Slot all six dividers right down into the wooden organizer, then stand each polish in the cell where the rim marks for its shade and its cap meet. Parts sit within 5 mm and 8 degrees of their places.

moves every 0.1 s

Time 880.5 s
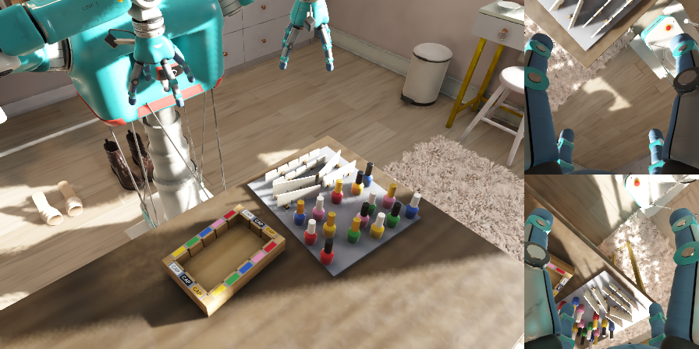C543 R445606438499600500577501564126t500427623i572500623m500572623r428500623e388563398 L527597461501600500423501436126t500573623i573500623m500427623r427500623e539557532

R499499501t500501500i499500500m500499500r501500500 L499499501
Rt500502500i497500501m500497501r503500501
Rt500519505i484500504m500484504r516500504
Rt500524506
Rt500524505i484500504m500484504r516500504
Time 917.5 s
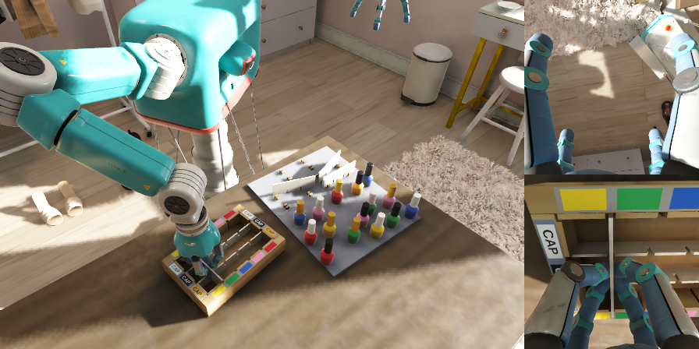C543 R470662362504600498600496500000t500493621i507500622m500507622r493500622e411568377 L583597520500600500467500406126t500573623i573500623m500427623r427500623e557556586

R499502500
R499500500
R499500500500500501500
hold
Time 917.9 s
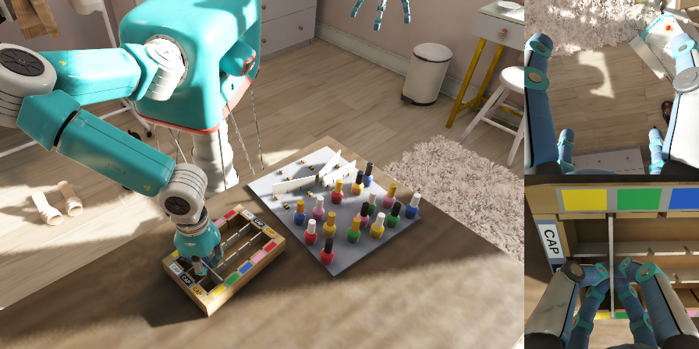C543 R470662362503600499600497499000t500493621i507500622m500507623r493500622e411568378 L583597519500600500467500406126t500573623i573500623m500427623r427500623e557556586

R499500500
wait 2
Rt500511493i482500488m500481488r518500488
Rt500499500i499500500m500499500r501500500
Rt500499500i501500500m500501500r499500500
Rt500498500i503500500m500503500r497500500
Rt500497499i503500499m500503499r497500499
Rt500496500i504500500m500504500r496500500
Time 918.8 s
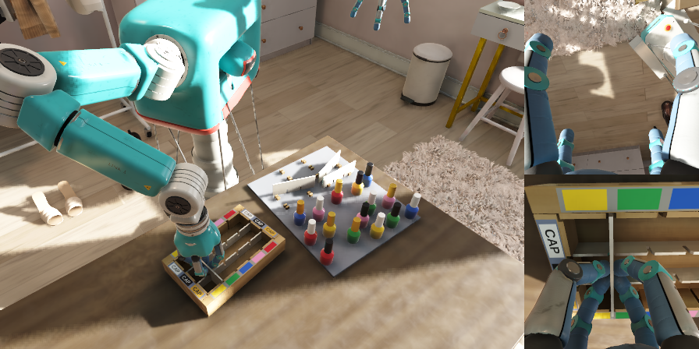C543 R470662362502600498600498500006t500490622i510500622m500510623r490500622e411568378 L583597519500600500467500406126t500573623i573500623m500427623r427500623e557556586

Rt500496500i504500500m500504500r496500500
hold
R500495500t500501500r499500500
R500489500t500501500m500502500r499500500
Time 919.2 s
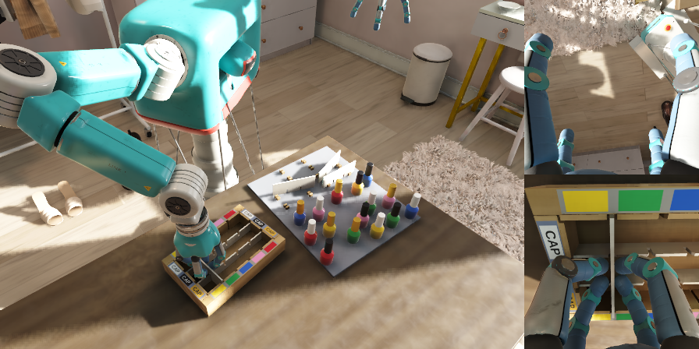C543 R470662362502600499600498499013t500487622i513500622m500513623r487500622e411568378 L583597519500600500467501406126t500573623i573500623m500427623r427500623e557556586

R502482503500498500500t500499501i501500501r498500501
R506475509500495500500i502500501m500502500
R515474520500490500500t500497501
R526480534500483500500
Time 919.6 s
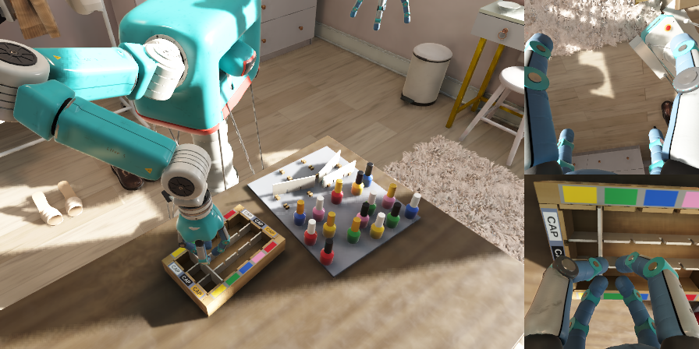C543 R473653366502600499600498507015t500486622i515500623m500515623r485500623e409567379 L583597519500600500467501406126t500573623i573500623m500427623r427500623e557556586

R534488543500479501500
R536494545500478501500
R536498547500477501500
R536499548500477501500
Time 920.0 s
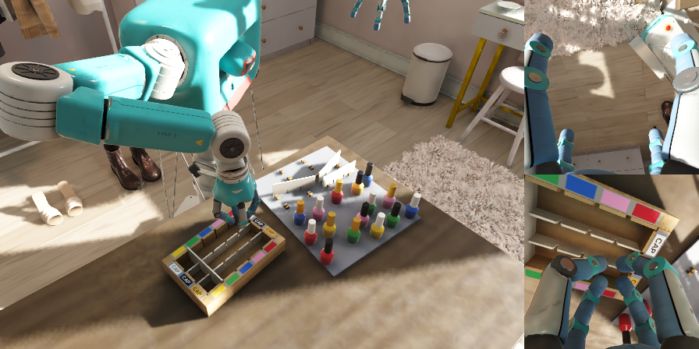C543 R489650385501600499592499540017t500485623i515500623m500515623r485500623e422572371 L583597519500600500467501406126t500573623i573500623m500427623r427500623e557556586

R536499547500477501500
R536499547500477501500e559518489
R536499548500477500500e564516496
R536499547500477500500e566515503
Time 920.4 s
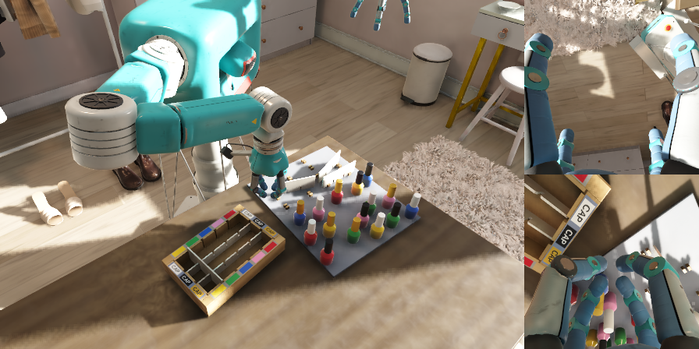C543 R506650405500600499573501569017t500485623i515500623m500515623r485500623e448580366 L583597519500600500467501406126t500573623i573500623m500427623r427500623e557557586

R533503543500479501500
R529508538500481501500
R521511528500486500500
R509512514500492500500
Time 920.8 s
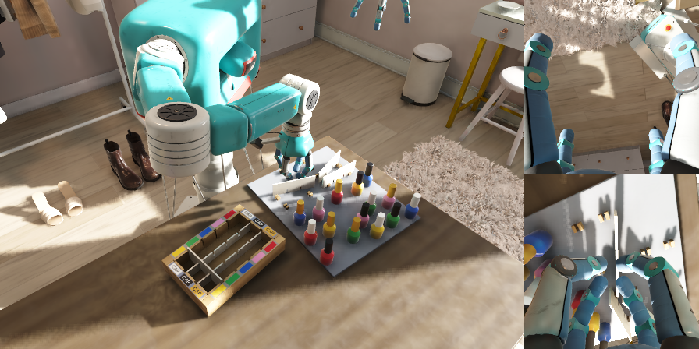C543 R519653421499600499551501586017t500485623i515500623m500515623r485500623e471587370 L583597519500600500467500406126t500573623i573500623m500427623r427500623e557557586

R502509505
R500504501
hold
hold
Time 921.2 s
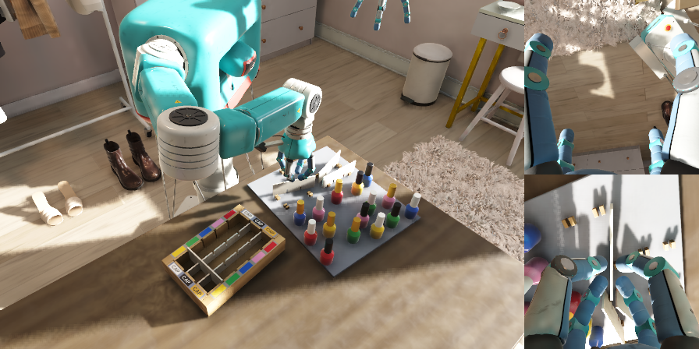C543 R520656422499600499549501587017t500485623i515500623m500515623r485500623e473589370 L583597519500600500467500406126t500573623i573500623m500427623r427500623e557557586

hold
R499503500
R499507500
R499508500
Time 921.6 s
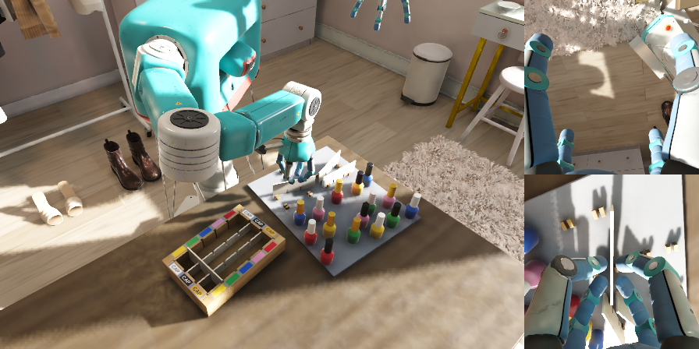C543 R520658422499600499549501587017t500485623i515500623m500515623r485500623e473590370 L583597519500600500467500406126t500573623i573500623m500427623r427500623e557557586

R499508500
R499508500
R499507500
R500504500
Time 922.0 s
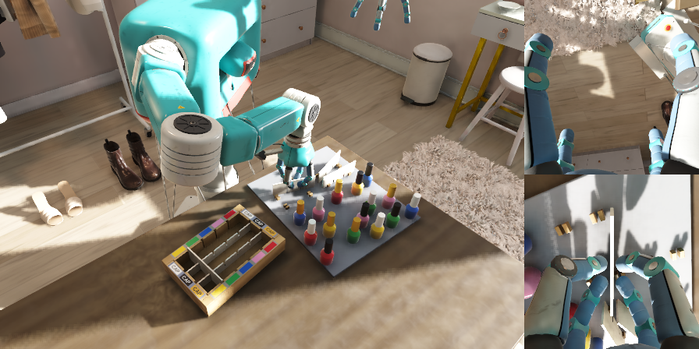C543 R520662422499600499549501587017t500485623i515500623m500515623r485500623e473592370 L583597519500600500467500406126t500573623i573500623m500427623r427500623e557557586

hold
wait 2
Rt500504500i495500500m500496500r505500500
hold
Rt500504500r505500500
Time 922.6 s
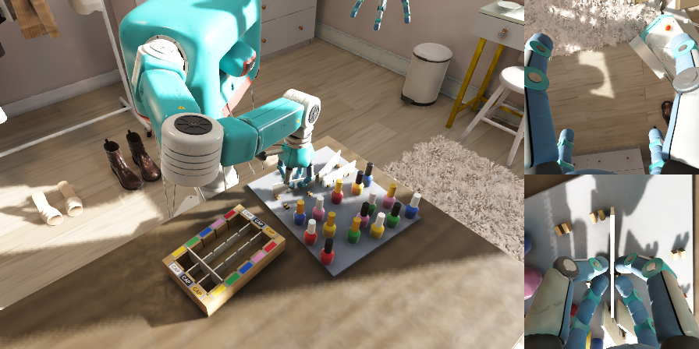C543 R520662422499600499549501587012t500487623i513500623m500513623r487500623e474592370 L583597519500600500467500406126t500573623i573500623m500427623r427500623e557557586

Rt500504500i495500500m500496500r506500500
Rt500504500i495500500m500496500r506500500
Rt500504500i495500499m500496500r506500499
Rt500504498i493500496m500494497r508500496
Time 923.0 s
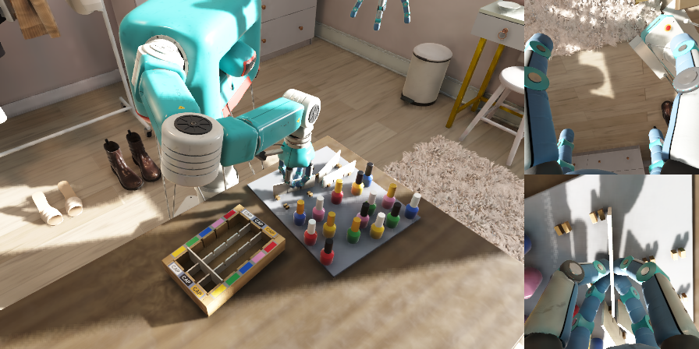C543 R520662422499600499549501587007t500490623i510500624m500511624r491500625e474592370 L583597519500600500467500406126t500573623i573500623m500427623r427500623e557557586

Rt500513491i480500486m500481487r521500485
Rt500521484i469500474m500470475r531500473
Rt500522483i468500472m500469473r533500470
R499496501m500470475r532500472
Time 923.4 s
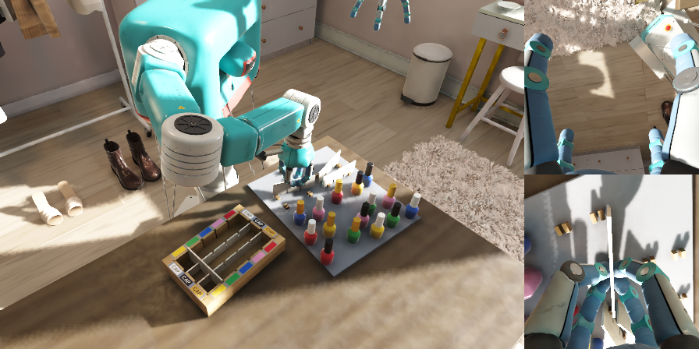C543 R520662422499600499549501587002t500493621i507500622m500508622r493500623e474592370 L583597519500600500467500406126t500573623i573500623m500427623r427500623e557557586

R499491500t500520485
R497482497500503500500
R492473491500507500500
R483472480500513500500
